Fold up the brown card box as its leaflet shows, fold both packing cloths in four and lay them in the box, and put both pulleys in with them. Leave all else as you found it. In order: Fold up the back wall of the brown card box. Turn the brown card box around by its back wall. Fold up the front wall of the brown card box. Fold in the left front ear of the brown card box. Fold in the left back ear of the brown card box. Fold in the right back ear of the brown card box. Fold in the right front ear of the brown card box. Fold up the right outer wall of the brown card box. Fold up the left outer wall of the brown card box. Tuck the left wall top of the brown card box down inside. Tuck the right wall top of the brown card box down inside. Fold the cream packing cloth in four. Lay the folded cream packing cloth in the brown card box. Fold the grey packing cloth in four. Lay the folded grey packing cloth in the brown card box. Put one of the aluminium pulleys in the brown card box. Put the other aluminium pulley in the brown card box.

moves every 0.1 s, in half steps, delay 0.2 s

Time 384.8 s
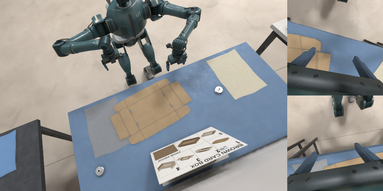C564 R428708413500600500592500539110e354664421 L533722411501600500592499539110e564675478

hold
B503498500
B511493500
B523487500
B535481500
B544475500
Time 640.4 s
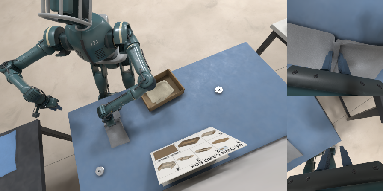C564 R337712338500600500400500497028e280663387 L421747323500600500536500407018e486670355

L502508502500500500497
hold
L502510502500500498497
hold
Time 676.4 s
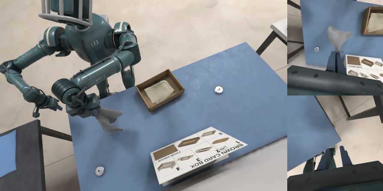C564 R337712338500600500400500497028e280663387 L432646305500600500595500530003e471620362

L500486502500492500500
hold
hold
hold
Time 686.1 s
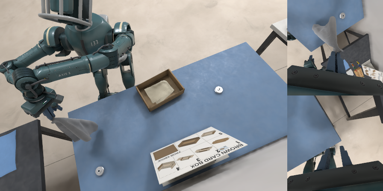C564 R337712338500600500400500497028e280663387 L385642301482594471465466413003e448622360

L500500500500500500500
hold
hold
hold
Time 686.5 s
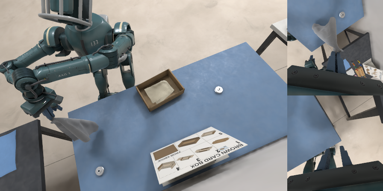C564 R337712338500600500400500497028e280663387 L385642302482594471464466413003e448622360

hold
hold
hold
hold
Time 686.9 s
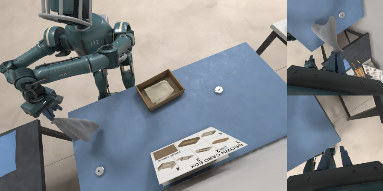C564 R337712338500600500400500497028e280663387 L385642302482594471464466413003e448622360

hold
hold
hold
hold
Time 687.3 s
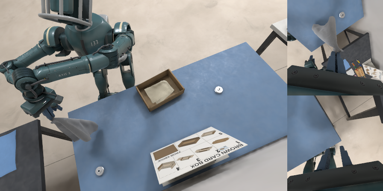C564 R337712338500600500400500497028e280663387 L385642302482594471464466413003e448622360

hold
hold
hold
hold
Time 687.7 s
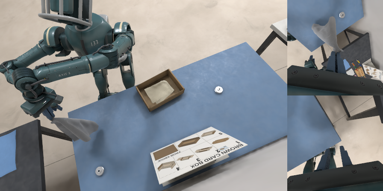C564 R337712338500600500400500497028e280663387 L385642302482594471464466413003e448622360

hold
L500500500500504498500
L500502498497510496500
L500502498497516496500
L499502496495520495500
L501502496495522493500
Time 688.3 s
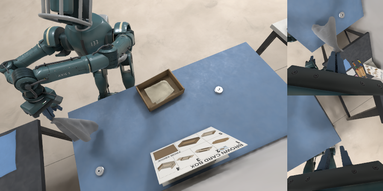C564 R337712338500600500400500497028e280663387 L385643301482594471460466415003e448622360

L499504496495524493500
L499504496495524493500
L501504496495524493500
L501504496495524493500
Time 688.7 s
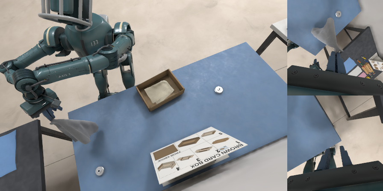C564 R337712338500600500400500497028e280663387 L385643301482594471445466424003e448623360

L501504496495524493500
L499504496495526493500
L499504496495526493500
L499504496495524493500
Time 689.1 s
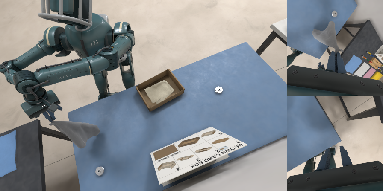C564 R337712338500600500400500497028e280663387 L385644300482594471429467438003e448624359

L499502496495524493500e499496504
L499502496495524493500
L501502496495524493500
L501504496495526493500
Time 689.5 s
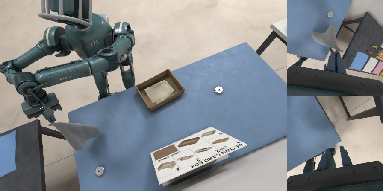C564 R337712338500600500400500497028e280663387 L385645299482594471418469451003e447624359

L501504496495524493500
L500504498495524493500
L500504498495522493500
L500502498495516495500
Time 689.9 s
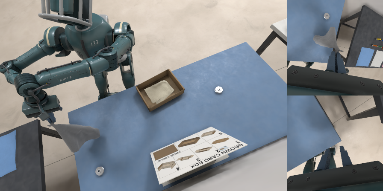C564 R337712338500600500400500497028e280663387 L385646298482594471409472468003e447624359

L500502498497512496500
L502504500
L505508503
L509514505500502500500
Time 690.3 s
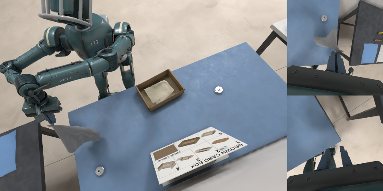C564 R337712338500600500400500497028e280663387 L385646298482594471405475479003e447625359

L511518507
L514524510502502500500
L518526514502504500500
L522532515502504500500
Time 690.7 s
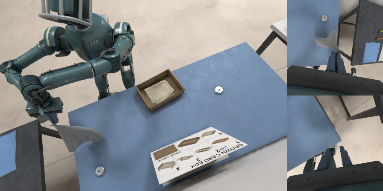C564 R337712338500600500400500497028e280663387 L387649299481594471405475480003e452627357

L524536517502504500500e548512496
L527536519504502499500
L527534519
L529534518504500499500
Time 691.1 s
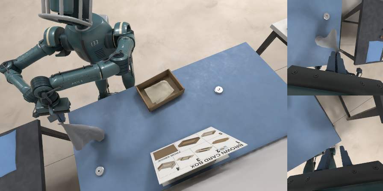C564 R337712338500600500400500497028e280663387 L392657303481595474405476482003e462630356

L529534520
L529532520502500500500
L529532520502500500500
L531532522504500499500
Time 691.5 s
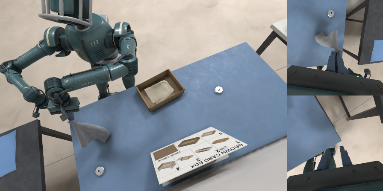C564 R337712338500600500400500497028e280663387 L397664306481595475405476482003e471633356

L531532522
L531532522504502499500
L531532522e538508509
L531530522504500499500e538508511
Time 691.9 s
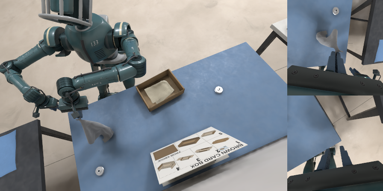C564 R337712338500600500400500497028e280663387 L404670311481595477405477482003e480637356

L529528522
L529530520502500500500
L531532520502500500500
L533532522504500499500
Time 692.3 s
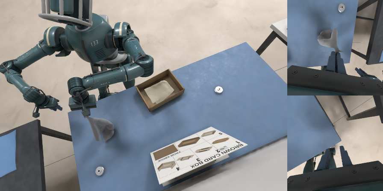C564 R337712338500600500400500497028e280663387 L410677316481596479404477481003e488640359

L531530522504500497500
L529530522504502497500
L529532520504502497500
L531532520504500497500
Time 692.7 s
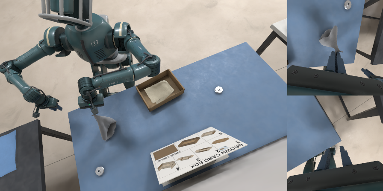C564 R337712338500600500400500497028e280663387 L417683320482596481404478481003e495643361

L531530522
L531530522504500497500
L531530522
L531532522504500497500
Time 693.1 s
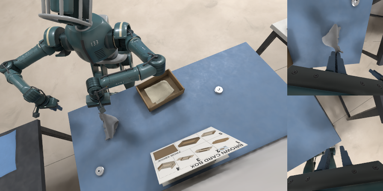C564 R337712338500600500400500497028e280663387 L423690325483597483404480481003e501647364

L531532522504500497500
L531530522504500497500e527508521
L531528522504500497500
L533528522
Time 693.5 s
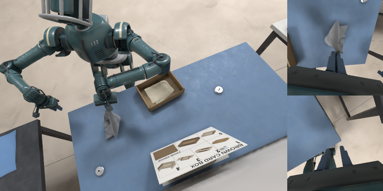C564 R337712338500600500400500497028e280663387 L430697329485598485404482480003e507650368

L533530522504500499500
L533528522504500497500
L533528522503500495500
L533528524503500495500
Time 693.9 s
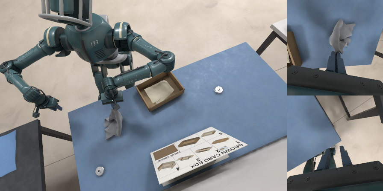C564 R337712338500600500400500497028e280663387 L437703334485598488404483480003e513653373

L535528523504500497500
L535526523504500497500
L533526524503500495500
L535526523
